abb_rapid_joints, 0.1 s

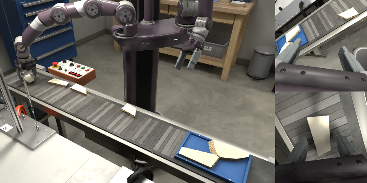R joints 108 79 10 43 -17 41 -119, -161 -727 36, -24 -9 -97, -39 92 1, 69. L joints -19 27 10 133 -51 -37 153, 399 -37 230, 34 -60 -72, -90 0 -43, 94. Torso joints 735. Base. Camera 1156 -598 703, -76 33 -55, 40 92 1
T_ROB_R: MoveAbsJ [108.0,78.5,9.6,42.7,-17.3,41.3,-118.9], vmax, fine, tool0;
T_ROB_R: g_MoveTo 69.2;
T_ROB_L: MoveAbsJ [-18.8,26.8,9.9,132.9,-50.5,-36.7,153.2], vmax, fine, tool0;
T_ROB_L: g_MoveTo 94.0;
Set_torso [734.7];
Set_base [0.0,0.0,0.0];

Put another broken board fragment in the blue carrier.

T_ROB_R: MoveAbsJ [108.0,80.9,9.2,41.0,-17.5,40.8,-118.6], vmax, fine, tool0;
Set_base [-0.2,-0.1,0.0];
